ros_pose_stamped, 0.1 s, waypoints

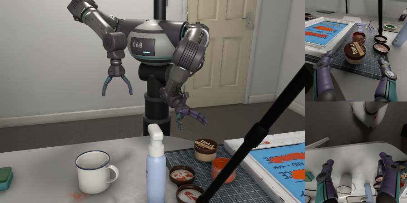R 301 17 916, 5 4 -100, -68 73 -1, 82, tips 0 -47 96, 8 46 96, -8 46 97. L 244 280 834, 52 78 -34, 83 -56 -1, 80, tips 0 46 96, 8 -45 97, -8 -46 97. Camera 997 579 1219, -80 -48 -36, -52 86 0
right_pose: {position: {x: 0.3010, y: 0.0167, z: 0.9155}, orientation: {x: -0.367, y: 0.930, z: 0.009, w: 0.030}}
right_gripper: {position: 0.0822}
right_thumb: {thumb_x: 0.0000, thumb_y: -0.0473, thumb_z: 0.0964}
right_index: {index_x: 0.0076, index_y: 0.0462, index_z: 0.0964}
right_middle: {middle_x: -0.0076, middle_y: 0.0462, middle_z: 0.0969}
left_pose: {position: {x: 0.2443, y: 0.2801, z: 0.8337}, orientation: {x: -0.722, y: -0.383, z: -0.507, w: 0.273}}
left_gripper: {position: 0.0801}
left_thumb: {thumb_x: 0.0000, thumb_y: 0.0462, thumb_z: 0.0964}
left_index: {index_x: 0.0076, index_y: -0.0450, index_z: 0.0973}
left_middle: {middle_x: -0.0076, middle_y: -0.0455, middle_z: 0.0970}

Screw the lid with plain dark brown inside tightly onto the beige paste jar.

finished: true
